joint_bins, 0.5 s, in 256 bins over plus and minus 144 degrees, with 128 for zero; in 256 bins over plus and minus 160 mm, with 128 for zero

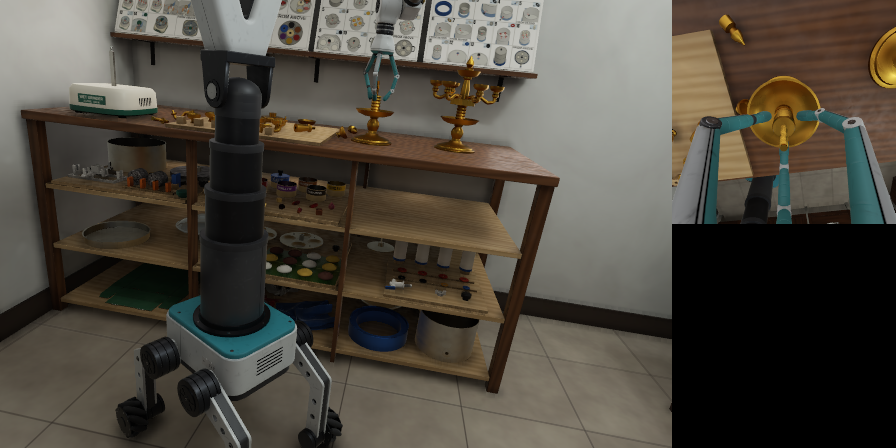R joints 52 134 -88 98 -64 60 -34, 103 -696 960, 0 0 -100, -99 14 0, 45, tips 0 -29 199, 25 14 199, -25 15 199. Torso joints 372. Base. Camera -781 608 1016, 58 -75 -33, -77 -63 10

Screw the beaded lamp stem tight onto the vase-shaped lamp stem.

135 128 128 128 123 133 77 67 128 128 128 128 128 128 128 128 128 127 128 128 128
